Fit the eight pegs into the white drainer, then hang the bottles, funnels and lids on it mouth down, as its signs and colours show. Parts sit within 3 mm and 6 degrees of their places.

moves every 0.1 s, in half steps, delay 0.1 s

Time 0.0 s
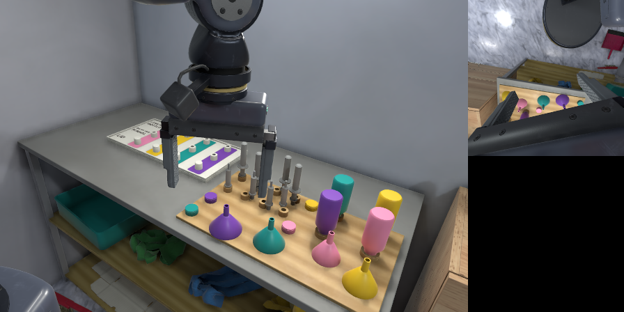C528 R497562341499600501401499513110e423469318

hold
B504500499
B515502498
B529504496
B541505495
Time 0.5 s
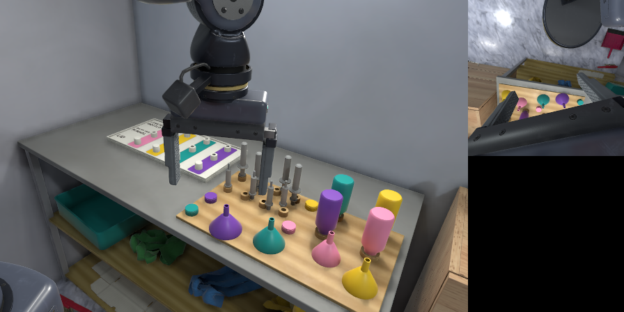C528 R497562346499600501401499514110e424469324

B552505493
B558506492
B560507491
B558507492
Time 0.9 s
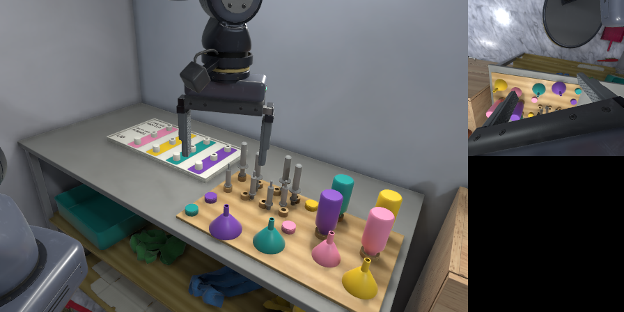C528 R499562366499600501401499515110e425469341

B553506493
B544505494
B534504495
B519502497
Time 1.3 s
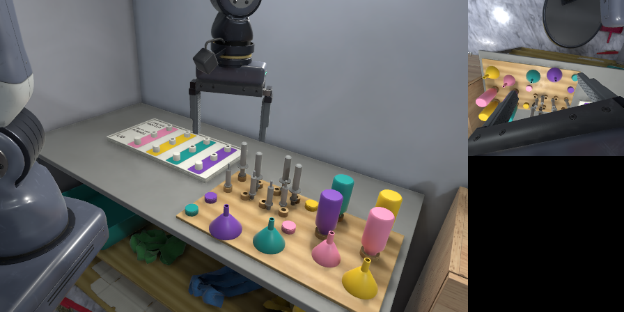C528 R500562386499600500402499518110e426469364

hold
hold
hold
hold
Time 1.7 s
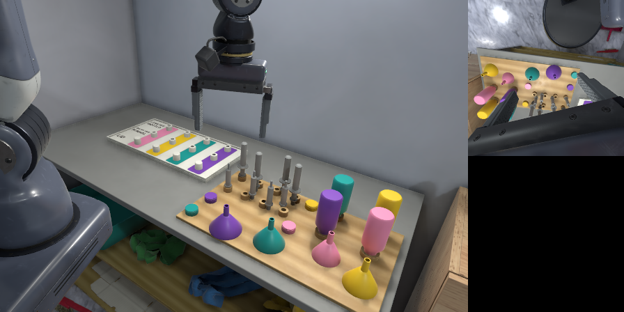C528 R501562388500600501402499518110e426469369

hold
hold
hold
R502506519496486501460
R505512536494472501460
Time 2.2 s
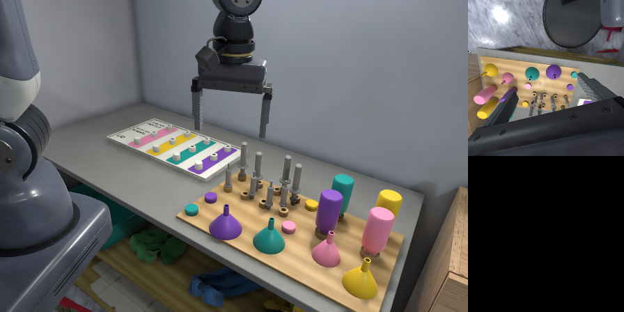C528 R501562388499600501402499518110e426469369

R505516544492464500460
R505518544492464500460
R506518546492464498460
R506518546492464498460
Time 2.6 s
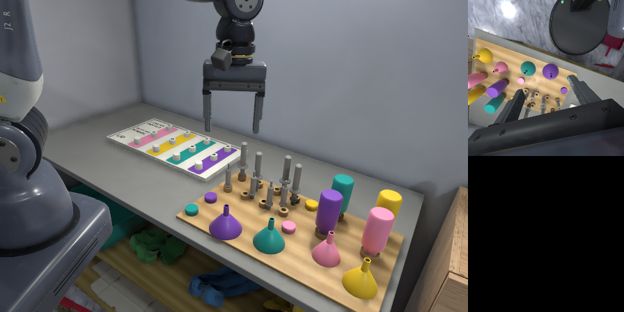C528 R502565397500600495400499494078e431470373

R506518546490462498500
R506520546490462498500
R507520544493464496500
R507520542493466496500
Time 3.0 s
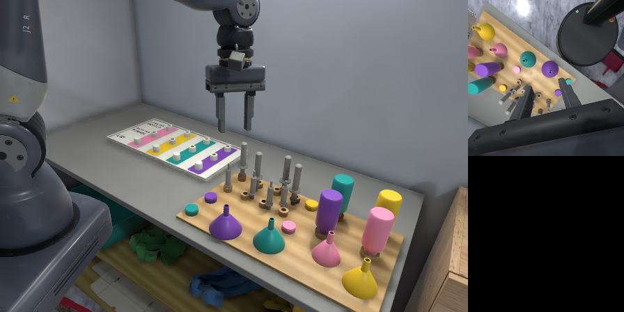C528 R503569407503599488406499466042e436472378

R507520544493464496500
R508520547493464494500
R509520545495464495500
R507520544495462495500
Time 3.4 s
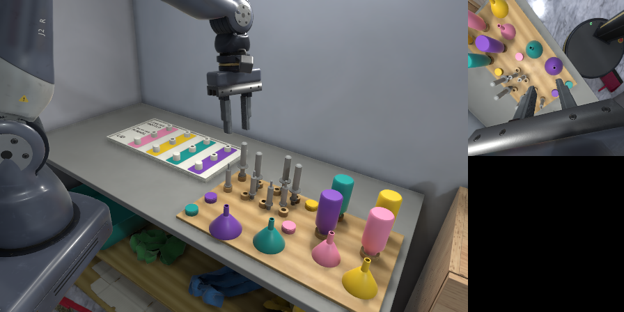C528 R505575418511598484420499440038e440475386

R507520544493462492500
R507520544495464493500
R508522547495464493500
R509522545495464493500
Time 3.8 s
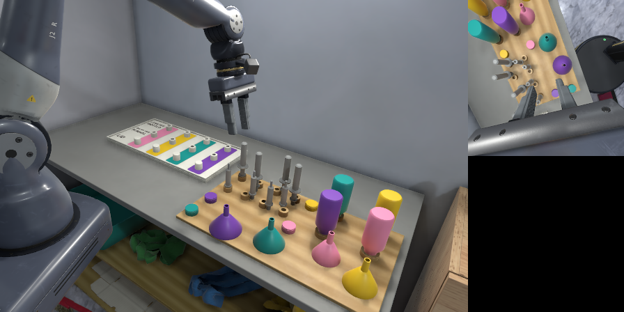C528 R507579427520597484438500422038e441476390

R508522547495464493500
R508520547498464491500
R508520547498464491500
R506522546498464491500
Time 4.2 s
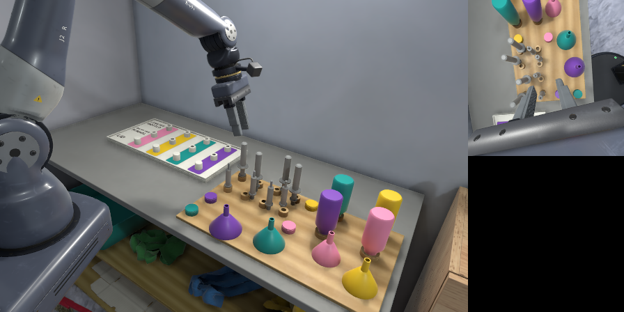C528 R509584437529595487461500408038e443479396

R506522546500464492500
R506522546500462492500
R508522549500462492500
R506522548500464492500
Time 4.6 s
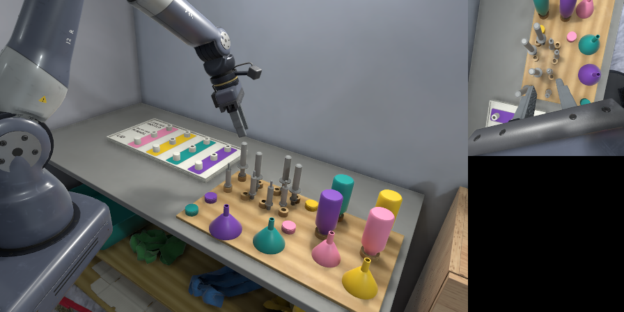C528 R510589447537593495488500401038e444482401

R506524546500464490500
R506524546502464490500
R504522546504464493500
R504522546504464493500
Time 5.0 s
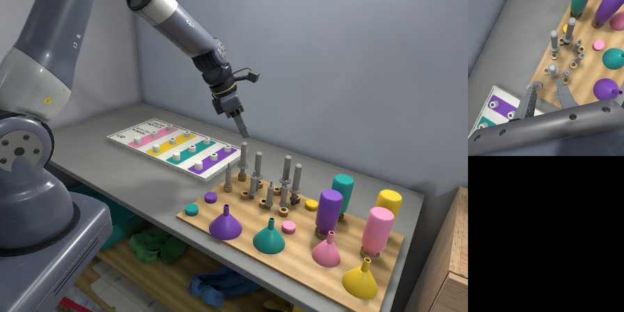C528 R512594458543590507516499401038e446485406

R505522544504466491500
R504520538504470493500
R501512523501482496500
R501504506500494498500
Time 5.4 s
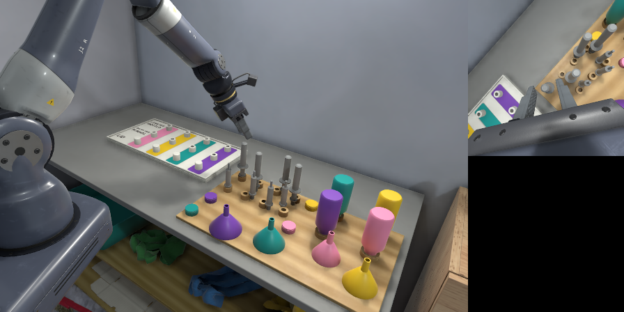C528 R513599468545587520541500409038e449489410

hold
R499498496
R498502498
R500520500502500500500
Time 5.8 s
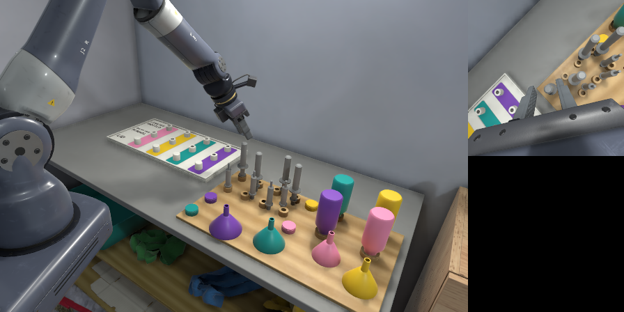C528 R513600469545586521543500410038e449489411

R502540502
R502552500
R500552500502500502500
R498542498
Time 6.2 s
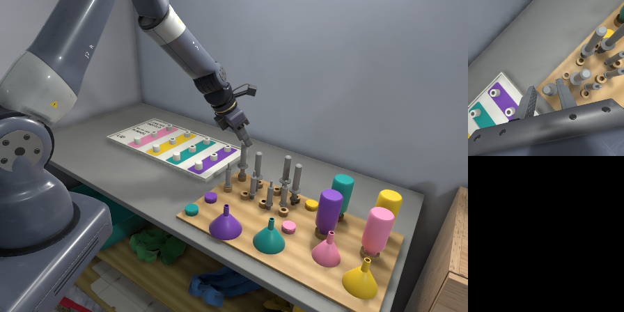C528 R514607469545586522543500410038e452493414

R498530498
R498514498
hold
hold
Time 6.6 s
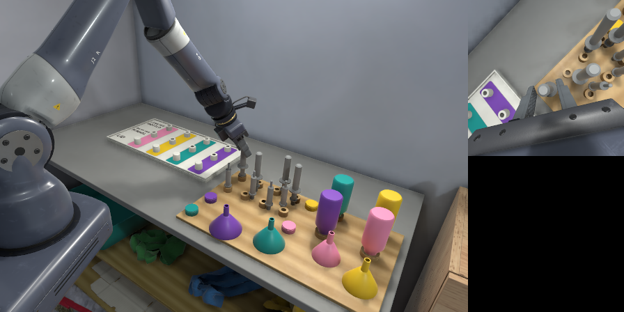C528 R513614469544587522543501410038e454497416

R500500498500500500462
hold
hold
hold
R498498500
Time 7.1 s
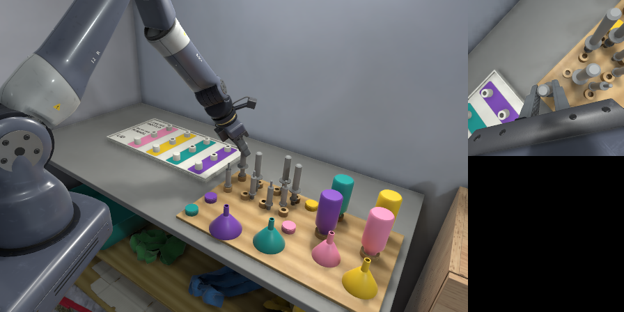C528 R514615469544587522543501410018e455497416

hold
hold
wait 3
R500496498
hold
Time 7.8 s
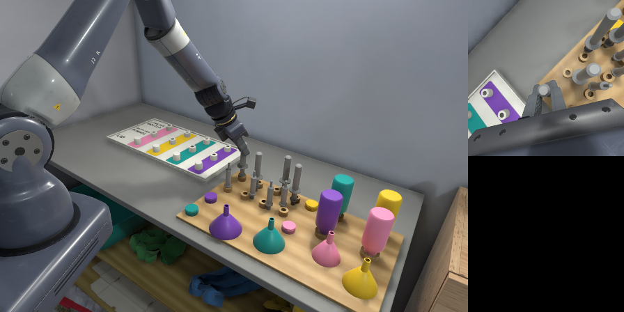C528 R513615469544587522543501410017e454497417

hold
hold
R498482498
R498464500
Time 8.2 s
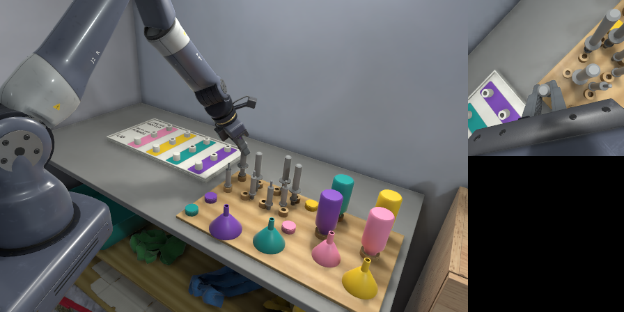C528 R514614469544587522543501410017e454497416

R493452505500498498500
R484450515
R464462541500492500500
R443478567500486500500
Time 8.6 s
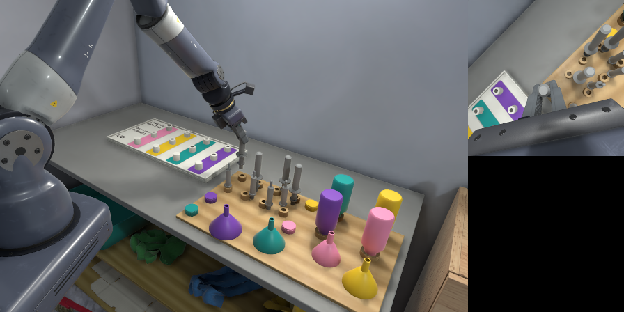C528 R511604472545586523545501411017e450492413

R431490581500482500500
R428494587500482500500
R426494586500482500500
R424494588500482500500
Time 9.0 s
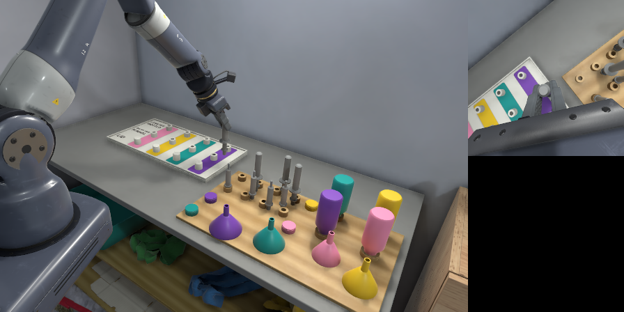C528 R494602492541587529558500418017e441493421

R426494586500482502500
R429494585500482502500
R429494585502482500500
R426494586502482500500
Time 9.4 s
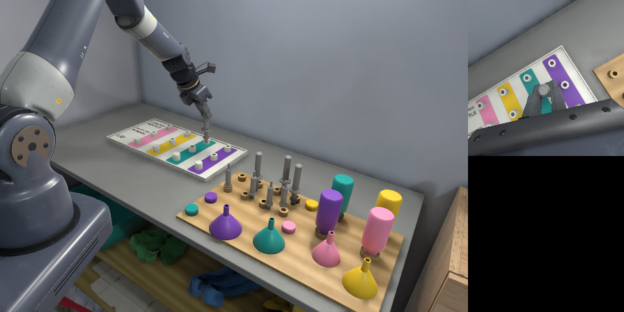C528 R480601509537587533567500426017e436497427

R426494588500480500500
R429494585500482500500
R427494584502482500500
R426492586502482500500
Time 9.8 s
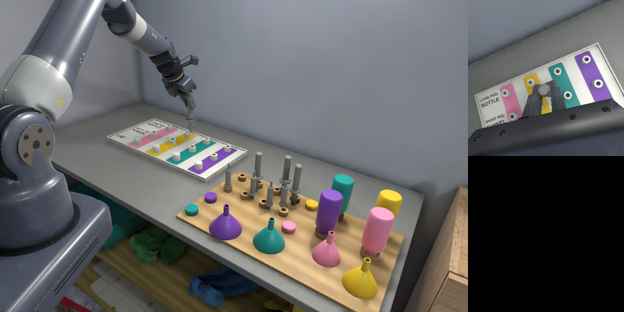C528 R464600529532587538576500436017e430504436

R426492586500482500500
R429494583500482500500
R432498579502482500500
R437502572502484500500
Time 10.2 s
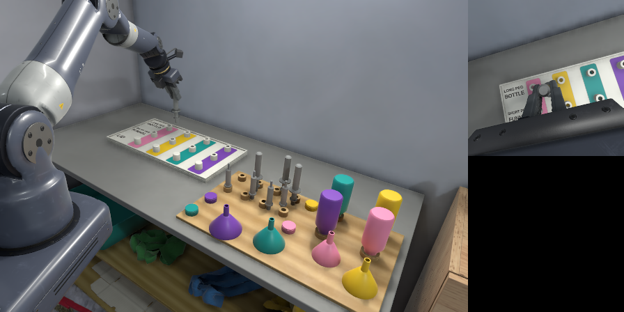C528 R447599548526587541585500447017e423515444

R459514548500490500500
R478522528500494500500
R492516510502496500500
hold
